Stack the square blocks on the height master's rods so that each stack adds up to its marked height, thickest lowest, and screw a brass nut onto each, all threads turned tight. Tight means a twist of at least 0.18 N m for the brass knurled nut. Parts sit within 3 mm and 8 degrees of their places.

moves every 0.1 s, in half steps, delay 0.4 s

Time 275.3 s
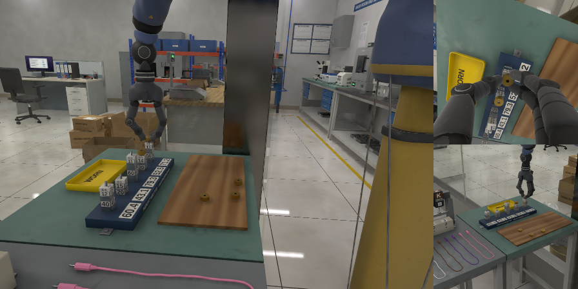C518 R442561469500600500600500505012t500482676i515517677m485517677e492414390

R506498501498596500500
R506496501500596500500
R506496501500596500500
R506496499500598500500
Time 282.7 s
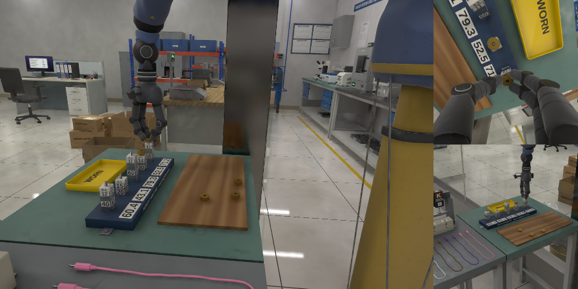C518 R444561468500600500418500558012t500483676i515517677m485518678e492416388

R500496500500596500500
R500496500500596500500
R500496500500596500500
R500496500500598500500
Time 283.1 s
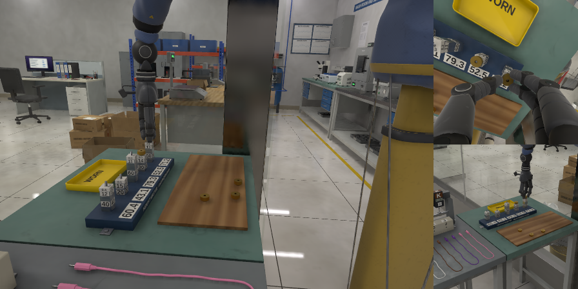C518 R443561468500600500477500597012t500483676i515517677m485518678e492415388

R502496500500598500500e499500512
R502496500500596500500
R502496500500600500500
R502496500500598500500
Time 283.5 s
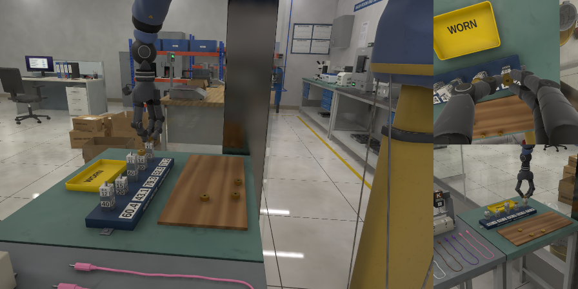C518 R443561468500600500547500588012t500483676i515517677m485518678e492415389

R504496500500596500500
R504496500500596500500
R504496500500598500500
R504496500500596500500
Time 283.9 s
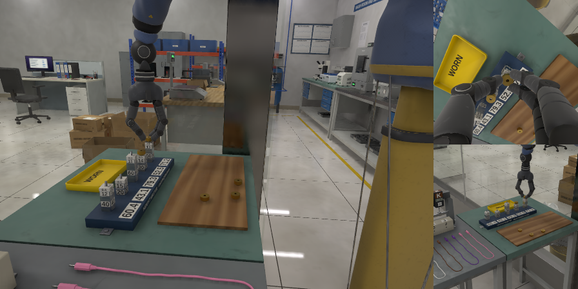C518 R442561469500600500594500534012t500483676i515517677m485518678e492414390

R504496500500596500500
R504496498500596500500
R504496498498596500500
R504496498498596500500
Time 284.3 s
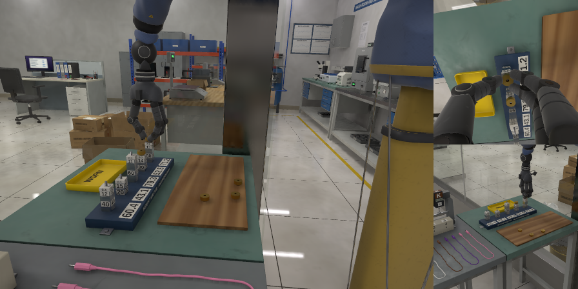C518 R442561469500600500593500463012t500483676i515517677m485517678e492413391

R506496499500598500500
R506496499500598500500
R504496498500596500500
R504496498500596500500
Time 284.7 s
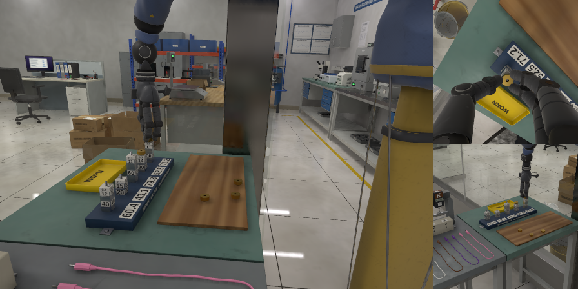C518 R443561470500600500546500411012t500483676i515517677m485517678e492412392

R504496498500596500500
R504496498498588500500
R504494498498576500500
R502496498500548500500
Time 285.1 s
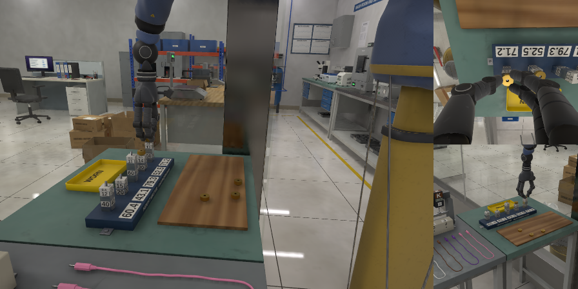C518 R444561470500600500475500403012t500483676i515517677m485517678e492411393

R502496498502520500500
hold
hold
Rt500509497i500494498m500493498
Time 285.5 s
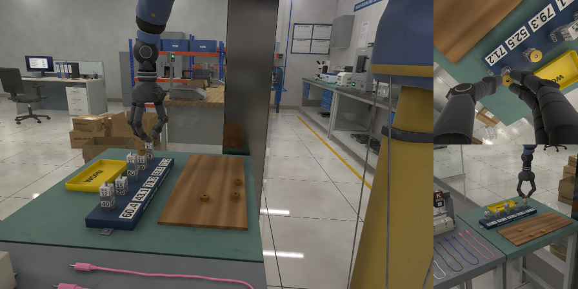C518 R444561469500600500425500434012t500483676i515517677m485517678e492409394

Rt500502499i500499499m500498499
Rt500499500i500501500m500501500
R502496500t500498500i500502500m500502500
Rt500497500i500503500m500504500
R502496500t500494500i500505500m500505500
Ri500506500
hold
Ri500502500
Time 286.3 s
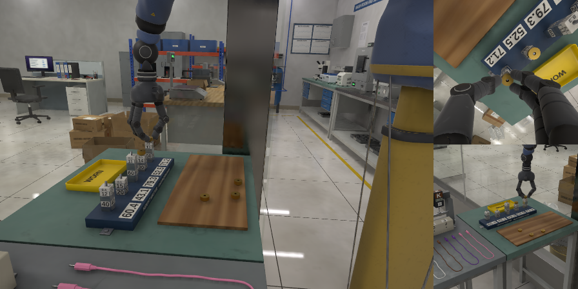C518 R444561469500600500422500438016t500481677i515518678m485519678e492408394

hold
R502496498500492502500
R502496500500468502500
R502496500500440500500
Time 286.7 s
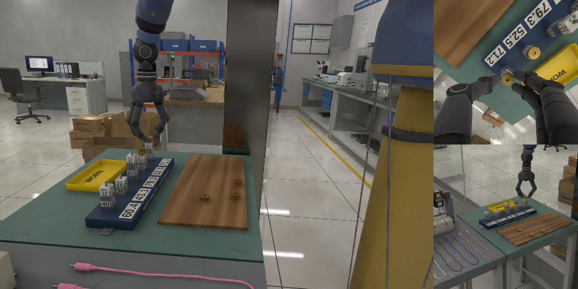C518 R444561469500600500422500437027t500475677i515525678m485524678e492408394

R500498500500420500500
R500498500500408500500
R500496500500404500500
R500496498500404500500
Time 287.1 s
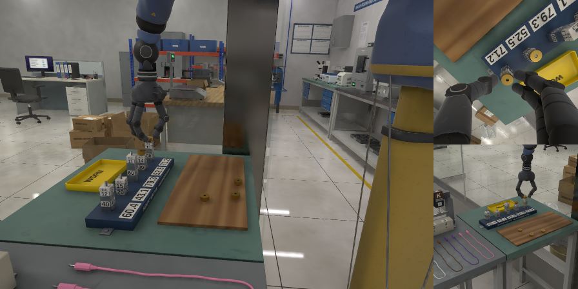C518 R444561470500600500433500426027t500475677i515525678m485524678e492408394

R500496498500404500500
R500498498502404502500
R500498498502402502500
R500496498500402500500
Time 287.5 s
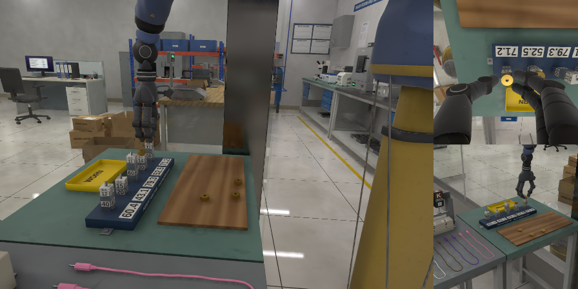C518 R443561470500600500495500400027t500475677i515525678m485524678e492411393

R500498496500404500500
R500498498500404500500
R502496496500404500500
R502496496500404500500
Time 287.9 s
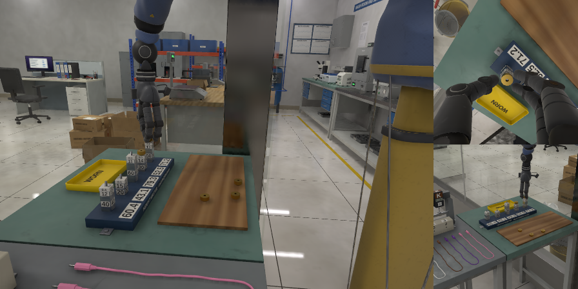C518 R443561469500600500563500422027t500475677i515525678m485524678e492412391

R502496496500404502500
R502496498500404502500
R504496498502404500500
R504496498502404500500
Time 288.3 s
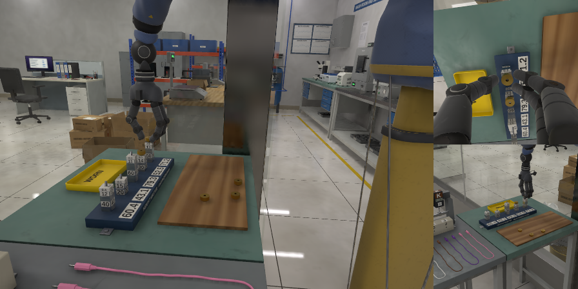C518 R442561469500600500599500483027t500475677i515525678m485524678e492414391

R504496496500404500500
R504496498500402500500
R504498498500402500500
R504496500500404500500
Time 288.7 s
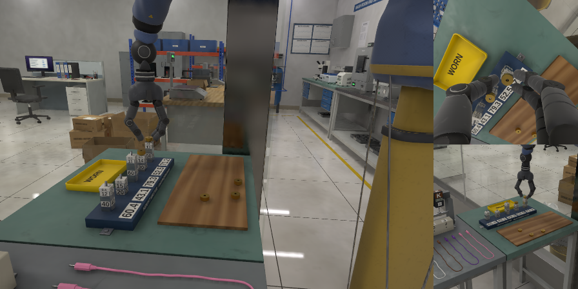C518 R443561468500600500585500553027t500475677i515525678m485524678e492414390

R504498498500404502500
R506496501500404502500
R506496501500404500500
R506496501500404500500
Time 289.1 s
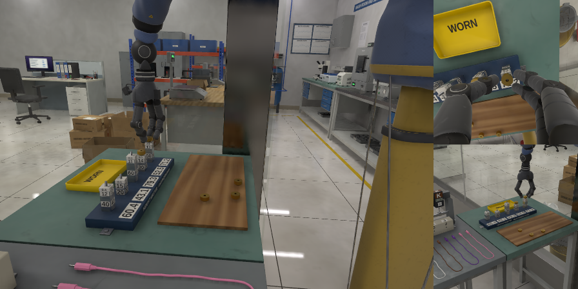C518 R443561468500600500529500596027t500475677i515525678m485524678e492415389

R504498500500404500500
R504498502500402500500
R504496502500402500500
R504496502500412500500
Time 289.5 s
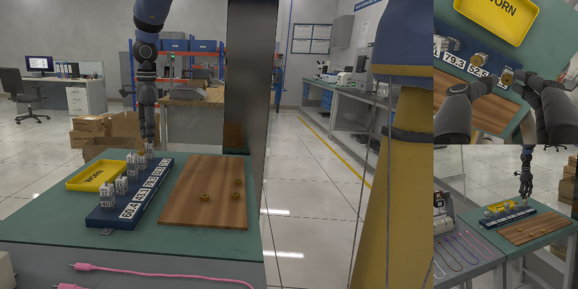C518 R444561468500600500458500591027t500475677i515525678m485524678e492416388

R504496502502424500500t500501500m500499500
R504498500500448500500t500505500i500496500m500495500
R502498498500478500500
R502498500t500505500m500495500
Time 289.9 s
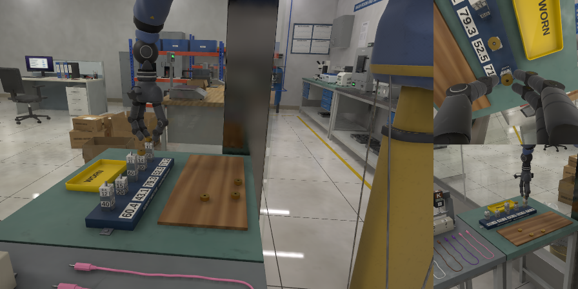C518 R444561469500600500409500541027t500475677i515525678m485524678e492417388

Rt500505500i500496501m500495500
Rt500505500i500496501m500495500
Rt500500499i500495500m500499500
Ri500494499m500500499
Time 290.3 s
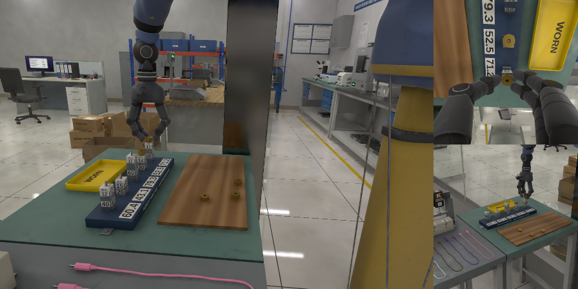C518 R444561469500600500401500511019t500479677i515522678m485520678e492417388

Rt500505499i500497499m500496499
Rt500511497i500495498m500492498
Rt500513496i500494497m500491497
R502496500500516500500m500491497
R502496498500544500500i500493498
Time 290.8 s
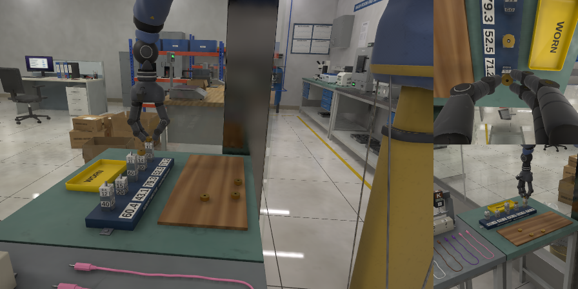C518 R444561469500600500401500511016t500480677i515517678m485518678e492417387

R502496498500570500500
R500496498500586502500t500512495i500492497m500490496
R500496498500594502500t500514494i500491496m500488495e499496512
R500496498500596500500t500515494i500491496
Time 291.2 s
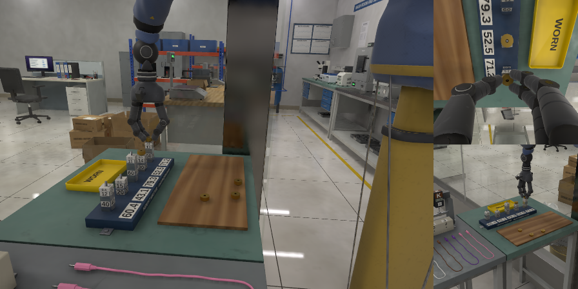C518 R444561469500600500402500520012t500482677i515517678m485517678e492417388

R500496498500600500500m500489496
R500496498500598500500
R500496498500596500500
R500496500500596500500
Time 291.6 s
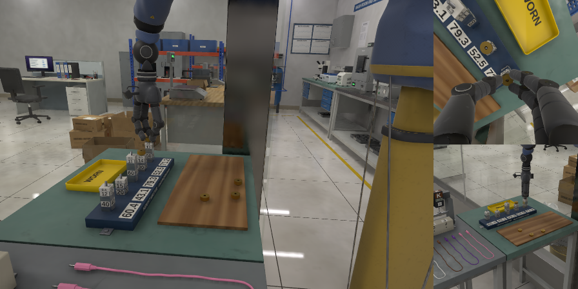C518 R444561468500600500433500574012t500482677i515516678m485517678e492416388

R500496500500598500500
R500496500500598500500
R500496500500596500500
R500496502500596500500
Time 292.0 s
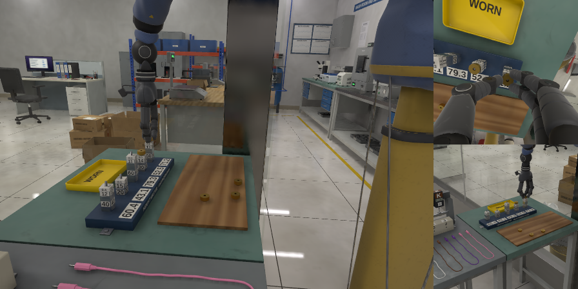C518 R443561468500600500500500600012t500483677i515517678m485517678e492414389

R502496500500596500500
R502496500500598500500
R502498500500598500500
R502496500500596500500
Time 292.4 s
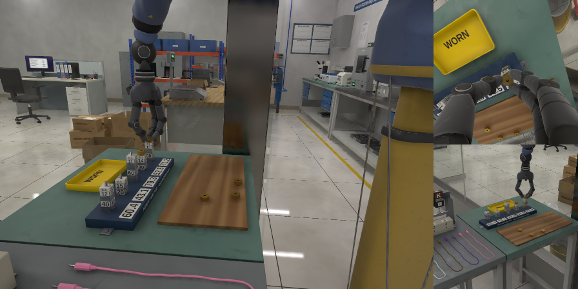C518 R443561468500600500566500575012t500483677i515517678m485517678e492414390

R502496500500596500500
R504498500500596500500
R504496500500596500500
R504496500500596500500
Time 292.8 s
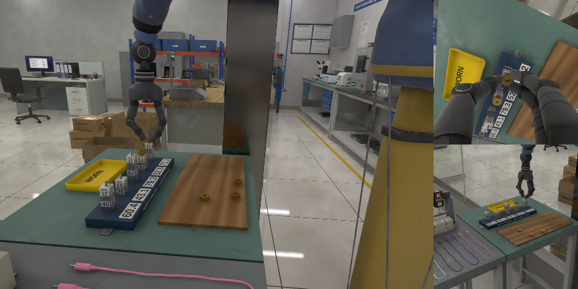C518 R442561469500600500599500512012t500483677i515517678m485517678e492414391

R504496500500598500500
R504496500500598500500
R504496500500596500500
R504496498500596500500
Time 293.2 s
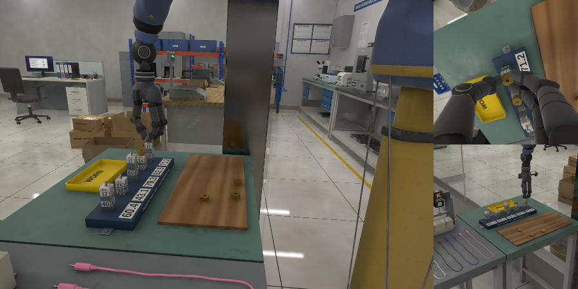C518 R443561469500600500577500436012t500483677i515517678m485517678e492413392

R504496498500596500500
R504496498500596500500
R504496498500598502500
R504496498500596502500
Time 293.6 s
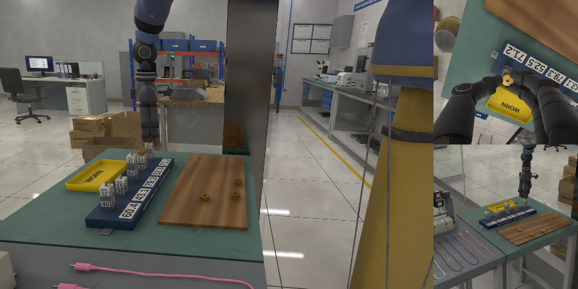C518 R443561470500600500524500403012t500483677i515517678m485517678e492412392

R504496498498584500500
R502496498498568500500
R502496498500540500500
hold
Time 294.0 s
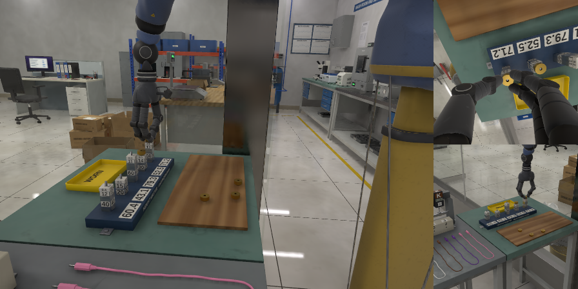C518 R444561470500600500453500412012t500483677i515517678m485517678e492410393

hold
Rt500510496i500493498m500491497
Rt500504499i500498499m500497499
Rt500499500i500501500m500501500
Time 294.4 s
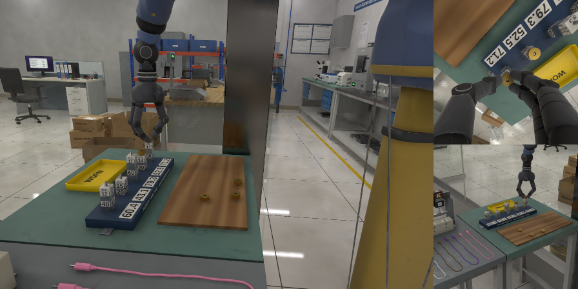C518 R444561469500600500422500438012t500483677i515517678m485517678e492408394

Rt500498500i500502500m500502500
Rt500497500i500503500m500503500
Rt500496500i500504500m500504500
Rt500494500i500507500m500505500
Ri500504500
Rt500498499
R502496500
R502496500500496500500
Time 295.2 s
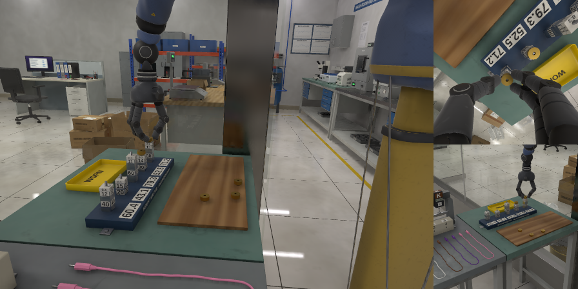C518 R444561469500600500422500437019t500479677i515520678m485520678e492408394

R502496500500474500500
R502496500500446500500
R500498500500422500500
R500498498500410500500
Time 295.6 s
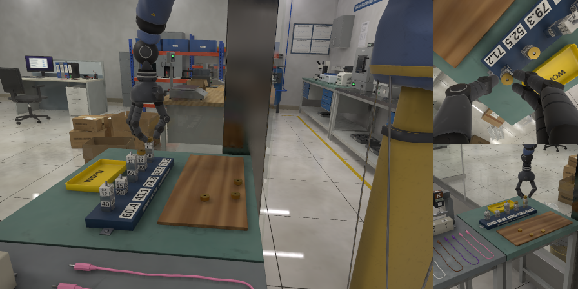C518 R444561469500600500422500437027t500475676i515524678m485524678e492408394

R500498498500406502500
R500496500500404502500
R500496498500402500500
R500498498502402500500
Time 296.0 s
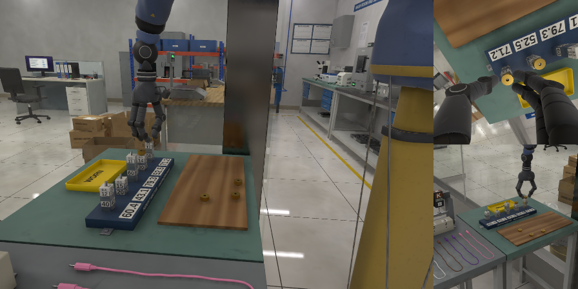C518 R443561470500600500457500410027t500475676i515524678m485524678e492410394

R500498498502404502500
R500496498500404502500
R500496498500404500500
R500498496500404500500
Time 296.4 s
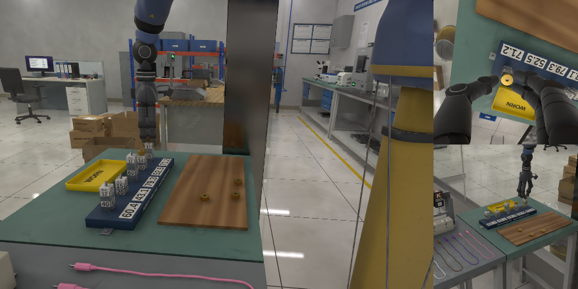C518 R443561469500600500528500404027t500475676i515524678m485524678e492412393

R500498496500404500500
R502496496500404500500
R502496496502404500500
R502496496502402502500
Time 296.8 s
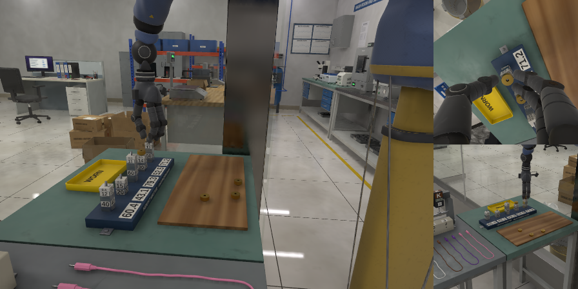C518 R442561469500600500584500446027t500475676i515524678m485524678e492413392

R504496496500402502500
R504496498500404500500
R504498498500404500500
R504498498500404500500
